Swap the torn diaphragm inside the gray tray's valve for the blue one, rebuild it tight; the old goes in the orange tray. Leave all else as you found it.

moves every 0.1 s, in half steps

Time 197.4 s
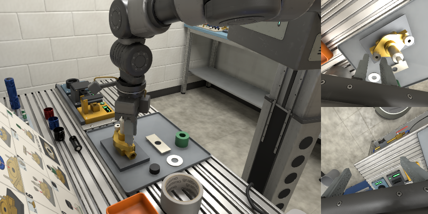C528 R486548503500600500529500404110e507447553 L485592381500600500504500600025e526498344

L501500501499372499500e499502499
L501502499499372499500e499502501
L500500500500374500500e500502497
L500498500500374500500e500496497
L500500500500374500500e500502497
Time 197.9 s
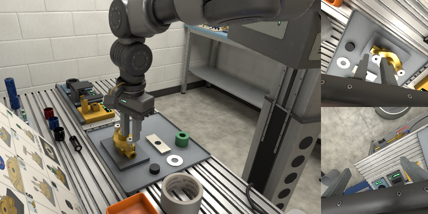C528 R486548503500600500529500404110e507446553 L485592381500600500420500560025e526498344

L500500500500374500500e500498500
L499500501500372500500e500504500
L500502503500374500500e499498504
L500506503500374500500
Re499500501 L497508503500374500500e498506506
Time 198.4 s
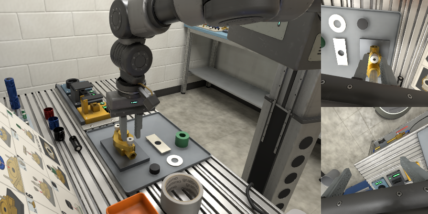C528 R486548503500600500529500404110e508447553 L485592382500600500414500449025e526499344

L499516501500372500500e496512504
L497518503500380500500e496520504
L500518503500406500500e497518503
L499512501500438500474e498504506
L499502499500470500500e496490504
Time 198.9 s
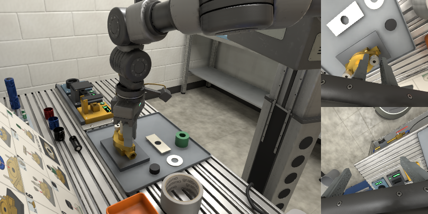C528 R486548503500600500529500404110e507447553 L484596382500600500484500401025e525502345

hold
L501500499500498500500
hold
hold
L500500500500546500500
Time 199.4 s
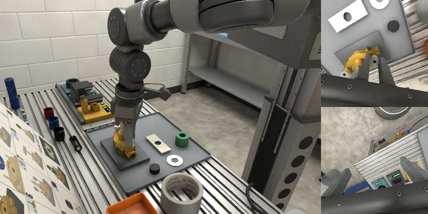C528 R486548504500600500529500404110e507447553 L484596382500600500488500401018e525501346

L500500500500592500500
L500500500500620500500e496470507
L501500499500620500500
L501500499500622500500
L501500499500622500500e497468513
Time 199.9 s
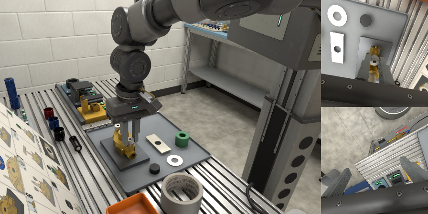C528 R486548504500600500529500404110e508447553 L484596383500600500410500456018e525496348

L501500499500622500500
L501500499500622500500e497478513
L500500497500620500500e498488509
L499500499500620500500e500498500
L499500499500620500500e500498500
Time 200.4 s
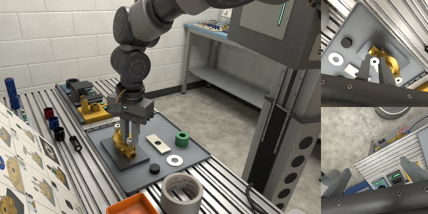C528 R487548504500600500529500404110e507447553 L484596383500600500416500554018e524491350

L499500499500622500500e500500500
L499500499499622501500e500502500
L499500499499622501500e500500500
L499500499499622501500e500500500
L499500499500622500500e500498500
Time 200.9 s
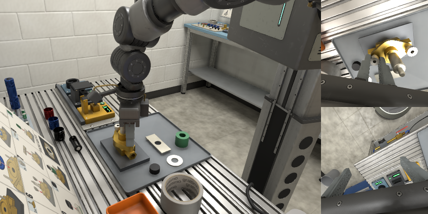C528 R487548503500600500529500404110e508447553 L484596382500600500503500600018e524491350

L499500499500620500500e500500500
L499500499500620500500e500500500
L499500499500620500500e500500500
L500500500500618500500e501502496
L500500500500592500500
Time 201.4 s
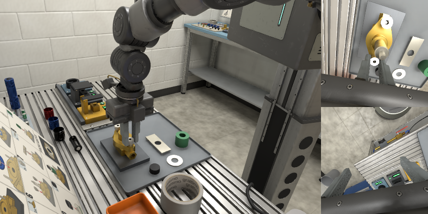C528 R487548504500600500529500404110e508447553 L484596382500600500586500551018e524491350

L500500500500560500500
L500500500500530500500
hold
hold
hold
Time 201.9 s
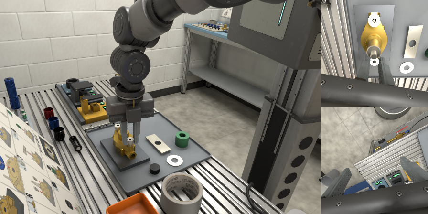C528 R487548503500600500529500404110e507447553 L484596382500600500594500534018e524490351

L500500500500514500500
L500500500500526500500e501506496
L500500500500522500500
hold
hold
L500500500500502500510
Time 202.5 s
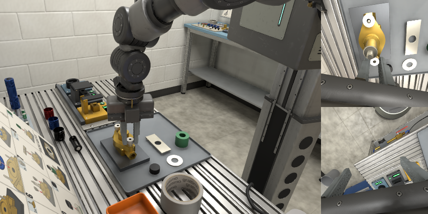C528 R487548503500600500529500404110e507447553 L484596382500600500597500523018e524491350

L500500500500502500507
hold
hold
L500496500
L500476500500498500500
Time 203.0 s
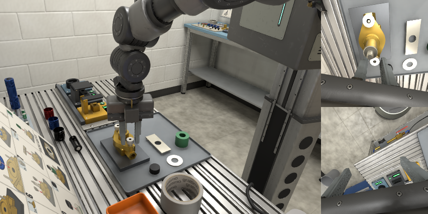C528 R486548503500600500529500404110e507447553 L484596382500600500597500523025e524491350

L503458503500490500500
L509454508500456500500
L516464515500418500505
L520478520500394500500
L522488520500388500507
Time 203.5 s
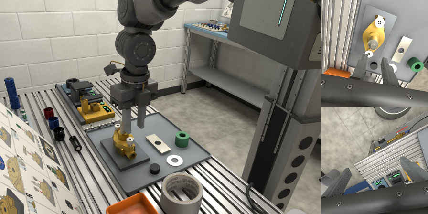C528 R487548503500600500529500404110e507447553 L487587385500600500571500571032e525488348

L522494520500388500500
L522498520500388500500
L523500523500386500500e499522499
L522502520500386500504e499510501
L522504520500386500500e498504506
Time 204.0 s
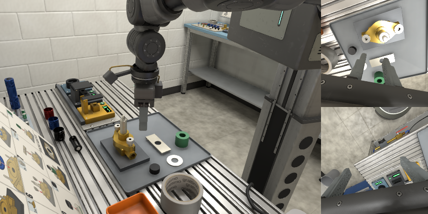C528 R487549503500600500529500404110e507447553 L493587390500600500483500599036e526493346

L522508520500386500500e496500507
L523510523500386500500e496508504
L521512521500386500505e496514504
L522518520501388499500e496512507
L521520521500386500500e495514506
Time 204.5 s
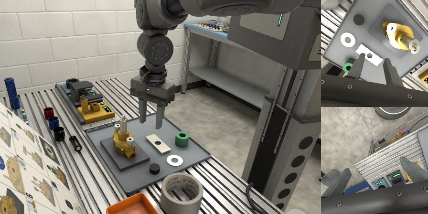C528 R486548503500600500529500404110e508447553 L498590396500600500409500542041e525495347

L522524520500388500500e495528506
L522532520500388500504e496544504
L522546520501388499500e496552507
L521562519501396499500e493548517
L512560513500426500500e494536519
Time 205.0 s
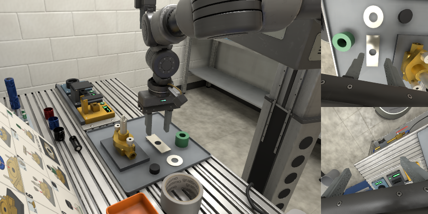C528 R486548503500600500529500404110e507447553 L503601400500600500411500454045e524504349

L509554508500458500500
L506534502500482500500
hold
L499500499
hold
hold
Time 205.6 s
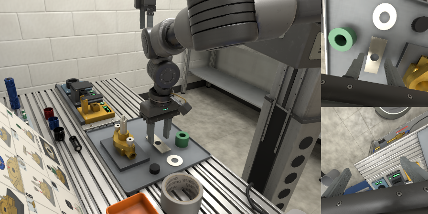C528 R487548503500600500529500404110e507446553 L504606401500600500418500443045e523509351

hold
L500512500
L500524500
L500528500
L499520501
